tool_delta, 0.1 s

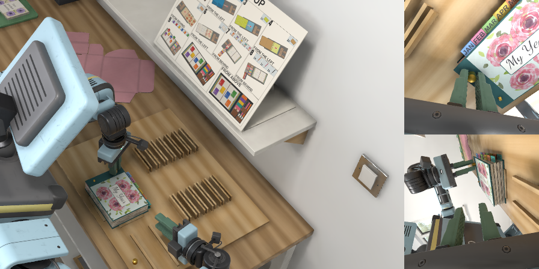R 19 1266 877, -69 15 71, 9 99 -13, 24. L -127 1317 1097, 0 100 0, -42 1 -91, 13. Base. Camera 1380, 7 72 69, 99 -10 0

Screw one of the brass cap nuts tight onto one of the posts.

R500500500 L500500500500500477515
